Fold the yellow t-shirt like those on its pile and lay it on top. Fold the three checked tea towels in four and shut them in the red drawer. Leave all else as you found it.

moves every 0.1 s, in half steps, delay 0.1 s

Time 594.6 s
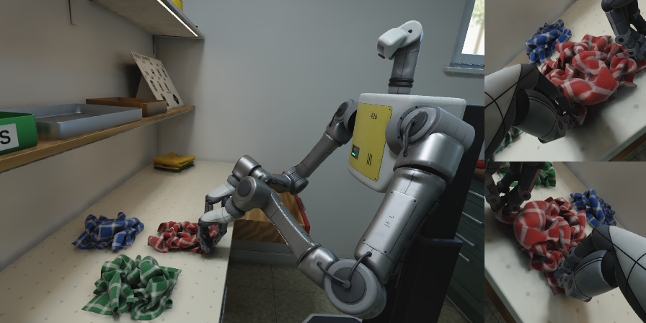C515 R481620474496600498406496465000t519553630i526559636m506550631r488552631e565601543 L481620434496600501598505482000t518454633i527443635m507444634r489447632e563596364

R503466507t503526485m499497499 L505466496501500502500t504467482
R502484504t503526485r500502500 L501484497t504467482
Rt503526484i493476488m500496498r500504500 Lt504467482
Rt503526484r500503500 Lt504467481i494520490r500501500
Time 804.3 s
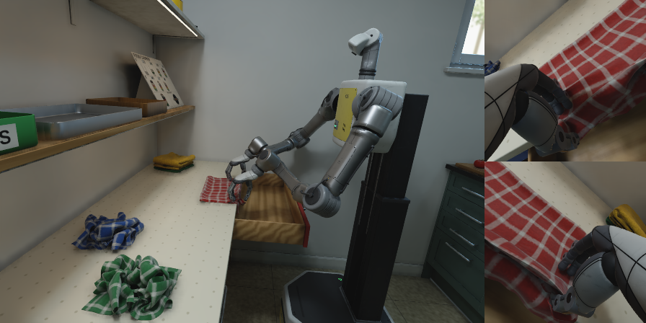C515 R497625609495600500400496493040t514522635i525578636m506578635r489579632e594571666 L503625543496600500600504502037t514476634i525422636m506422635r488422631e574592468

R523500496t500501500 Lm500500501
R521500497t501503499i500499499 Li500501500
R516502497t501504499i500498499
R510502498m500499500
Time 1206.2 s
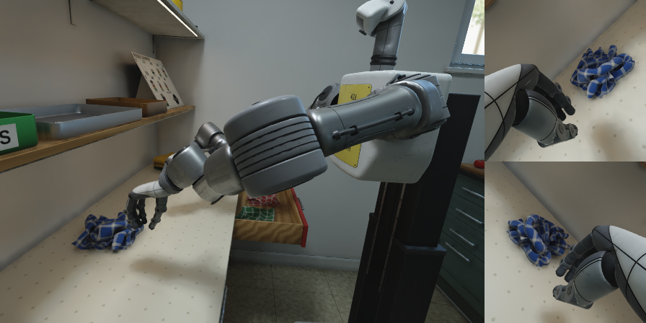C515 R439593484487599495406486469013t516537635i525566635m506566636r489566632e534572550 L439593412485599505595515472013t516464635i525435636m507435636r488435632e510517327

R464538492494494516500t500503499 L464538532505502515500t500499500i500501500m500501500e490558535
R464538492495494513500t500505498i500497499m500498499 L464536532506502517500t500499500e494562536
R464538492495494513500t500499500i500499500m500499500 L464538532506502517500
R465536492494494516500 L464538532506502517500
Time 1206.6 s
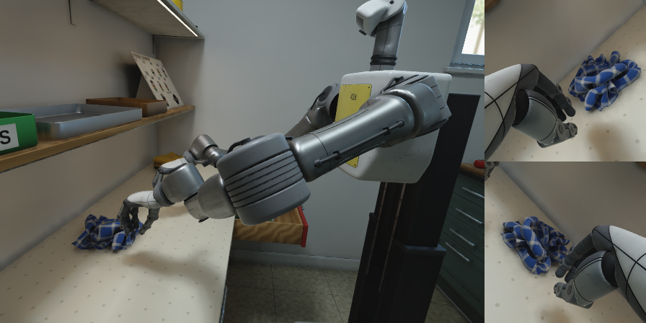C515 R430602482478597491409476465005t517542633i524563635m506564635r489565631e535575546 L430602419475596508592526472010t516463634i525437636m506436635r488435632e508529334

R466538493494494516500 L466538531505502515500
R469534494495494513500 L469532527505502515500
R473530493496496511500 L471528524504500514500
R480522496497498508500 L480522518502500510500
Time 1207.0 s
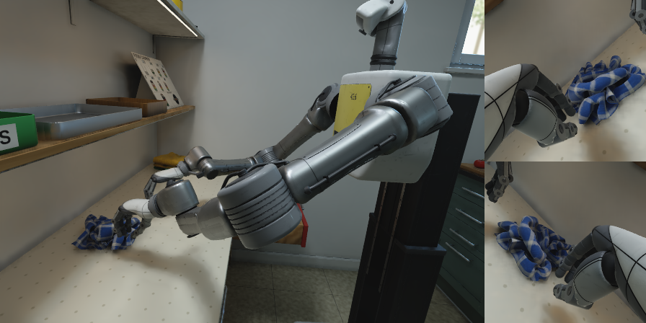C515 R422610480469594486414466462009t516538634i525563635m506564635r489565631e535578542 L422610426465593511589536471010t516462634i525437636m506436636r488435632e508543342

R488514497497498508500 L486514513503500507500
R495506498
hold
hold
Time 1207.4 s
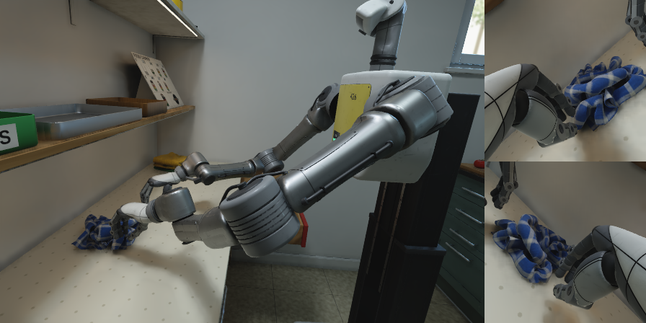C515 R419613480466593484416462461009t516538634i525563635m506564635r489565631e535579539 L419612428462592512587540472010t516462634i525437636m506436636r488435632e509549346

hold
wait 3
R501498497
hold
hold
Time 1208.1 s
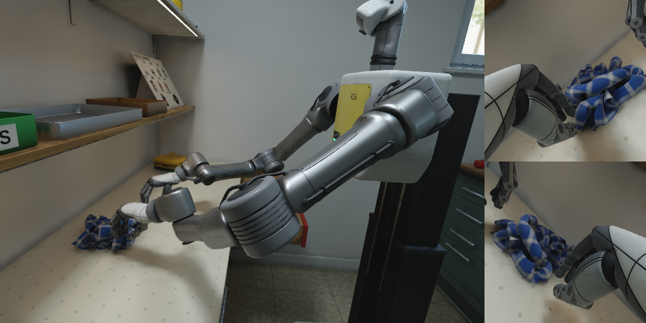C515 R419613479466593484416462462009t516538634i525563635m506564635r489565631e535579539 L419612428462591513587540472010t516462634i525437636m506436636r488435632e509549346

hold
R501494497t499496500i500504500m500504500r500504500 L500494504501502502500t499504500i500496500m500497500r500497500
R499490492499500503500t499492500i500508500m500508500r500507500 L499490507502502504500t499507500i500493500m500494500r500494500
R497486488498500505500t498490500i500511500m500510500r500510500 L497488508500500504500t498510500i500490500m500491500r500491500
R497484484498500505500t498489500i500511500m500511500r500511500 L495486509500500504500t498510500i500489500m500489500r500489500
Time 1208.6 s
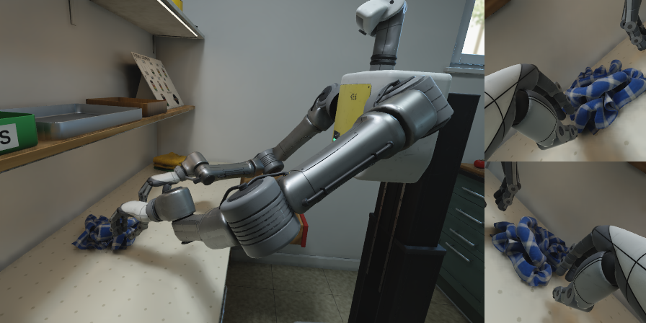C515 R419611478465592484416461462020t516533634i525569635m506569635r489570631e535579538 L418611429460591513586542471019t516467634i525432636m507432635r488431632e509549346

R496484482498500505500t498489500i500511500m500511500r500511500 L492484512502502505500t498511500i500489500m500489500r500489500e492500512
R494484483496500506500t498489500i500511500m500511500r500511500 L493486514502504505500t498511500i500489500m500489500r500489500
R493486484497500508500t498489500i500511500m500511500r500511500 L492488512502502505500t498511500i500490500m500489500r500489500
R494488483497500508500t498489500i500511500m500511500r500511500 L492488512503502507500t498511500i500490500m500489500r500489500
